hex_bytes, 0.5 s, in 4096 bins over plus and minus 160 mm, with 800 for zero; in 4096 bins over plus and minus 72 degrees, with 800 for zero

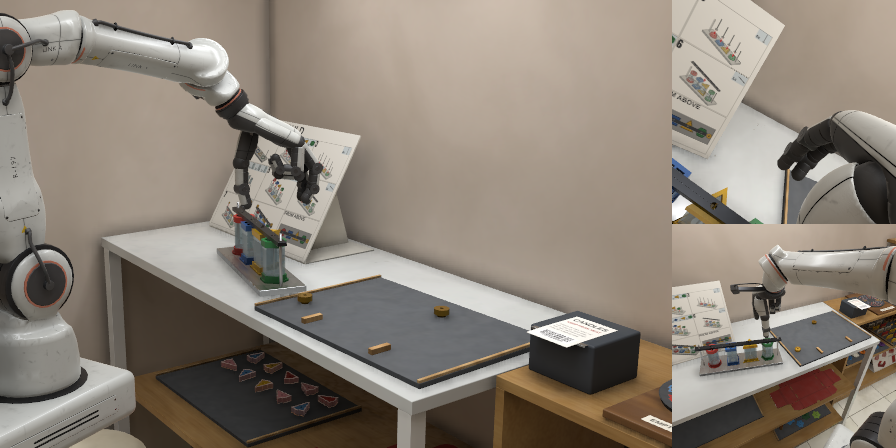R -119 371 1745, 3 100 1, 91 -3 41, 98, tips 21 10 177, 34 130 178, 9 129 178, -14 57 94, -30 55 85. Base. Camera 1350, 0 24 97, 100 0 0

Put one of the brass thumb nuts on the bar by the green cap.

2A17FF90782180E7969308008A48017FF7198007FF708801800800800800800800800800800
